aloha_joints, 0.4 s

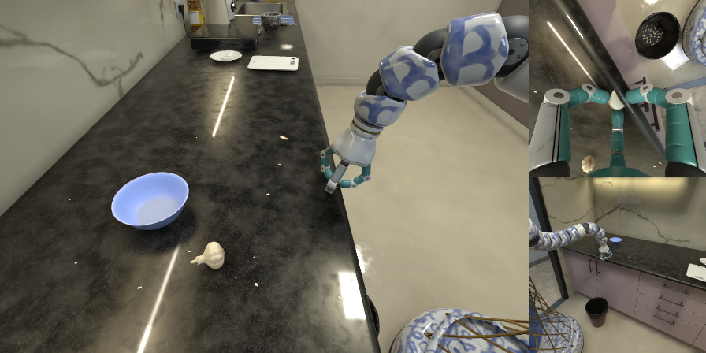R joints -14 6 -27 21 -46 -31 -146, 604 237 848, 16 17 -97, -96 26 -11, 26, tips 0 -21 132, 18 10 132, -18 10 132. Torso joints 722. Camera 382 658 1272, 55 -50 -66, -67 -74 0
[-0.248, 0.107, -0.466, 0.371, -0.803, -0.545, -2.548, 0.18, 0.000, -0.021, 0.132, 0.018, 0.010, 0.132, -0.018, 0.010, 0.132, 0.722]

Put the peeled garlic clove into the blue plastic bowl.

[-0.248, 0.107, -0.465, 0.370, -0.803, -0.544, -2.545, 0.12, 0.000, -0.014, 0.132, 0.016, 0.009, 0.132, -0.013, 0.007, 0.132, 0.721]
